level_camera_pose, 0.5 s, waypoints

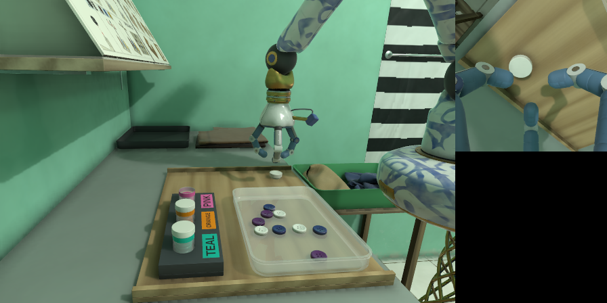R 127 226 702, 0 100 0, -90 0 -45, 42, tips 0 -29 133, 25 14 133, -25 14 133. Base. Camera 1092, 1 28 96, 100 -2 0
R532557426500600500410500455042t500500500i500500500m500500500 B500500500

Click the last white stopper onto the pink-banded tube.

R534563429500600500411500455042
